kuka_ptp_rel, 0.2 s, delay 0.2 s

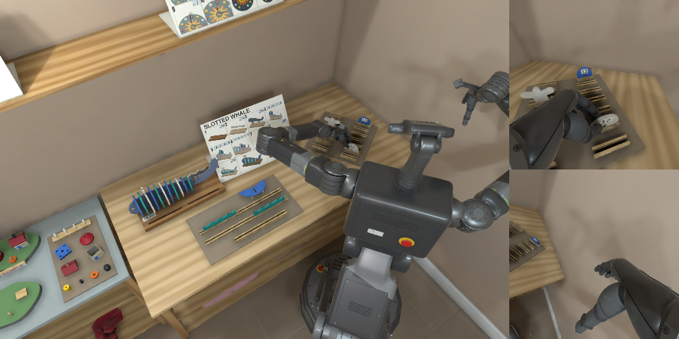R joints 116 38 -58 108 85 -115 65, 409 -156 458, 0 0 -100, 100 0 0, 96, tips 15 -12 123, 21 106 124, 4 106 125, -13 107 122, -28 104 102. L joints 74 67 -94 103 90 -22 35, 492 221 56, -7 -59 -81, -99 11 0, 6, tips 15 -36 124, 24 -56 126, 6 -57 125, -10 -41 66, -22 -39 59. Torso joints 263. Base. Camera -738 172 1360, 56 26 -79, 37 -93 -4

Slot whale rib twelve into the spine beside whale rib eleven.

L: GRIP(0.0)
L: SET_thumb({thumb_x 0.9, thumb_y -7.1, thumb_z -2.5})
L: SET_index({index_x -0.5, index_y 2.7, index_z -0.8})
L: SET_middle({middle_x 0.1, middle_y -0.3, middle_z -1.6})
L: SET_ring({ring_x 0.0, ring_y 0.3, ring_z -1.4})
L: SET_little({little_x 0.4, little_y 0.1, little_z -1.0})
